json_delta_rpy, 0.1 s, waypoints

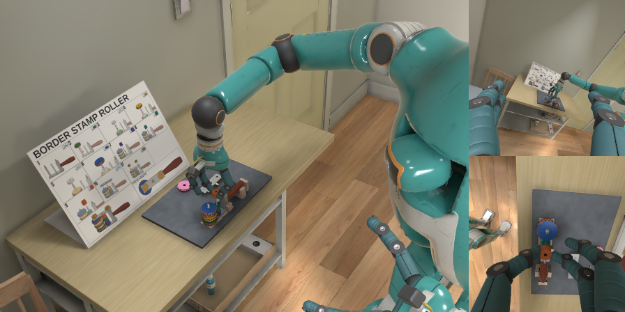R 410 -384 92, 2 -3 -100, 64 -77 3, 24, tips 0 -17 145, 12 36 146, -12 12 147. L 389 162 392, 38 -92 -7, -83 -37 43, 126, tips 0 75 145, 12 -74 147, -12 -74 147. Base. Camera 689 583 993, -26 -74 -62, -93 37 -5

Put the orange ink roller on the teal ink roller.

{"right": {"position": {"x": 1.9, "y": -0.7, "z": -6.0}, "grip": 0.08, "thumb": {"thumb_x": 0.0, "thumb_y": 4.1, "thumb_z": -1.4}, "index": {"index_x": 0.0, "index_y": -0.5, "index_z": -0.4}, "middle": {"middle_x": 0.0, "middle_y": -5.5, "middle_z": -1.6}}, "left": {"position": {"x": -0.8, "y": -0.7, "z": 0.4}, "rotation": {"roll": -0.2, "pitch": 0.1, "yaw": 0.1}}, "base": {"forward": 0.0, "left": 0.1, "turn_left": 0.0}}
